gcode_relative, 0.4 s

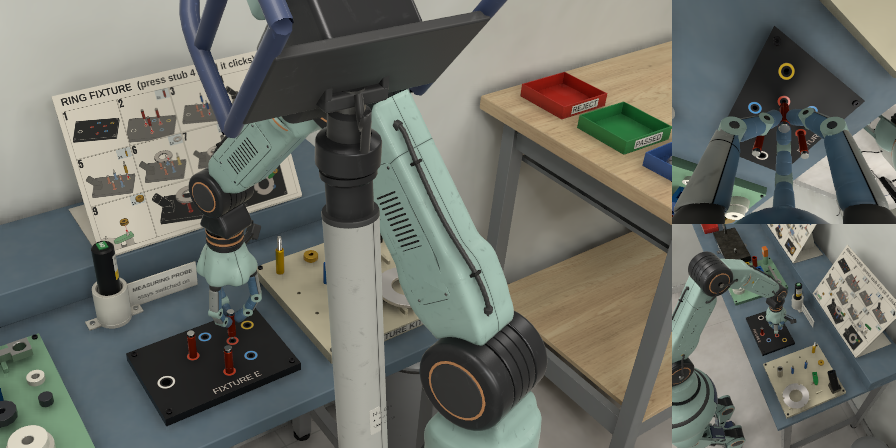R 430 131 55, 0 0 -100, -100 -7 0, 7, tips 0 -12 146, 11 6 146, -10 5 146. Base. Camera -555 562 978, 69 -45 -57, -53 -85 2

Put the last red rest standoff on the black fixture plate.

G91 G1 X0.5 Y-0.3 Z-5.3 A-0.5 B0.2 C0.0 S0.0
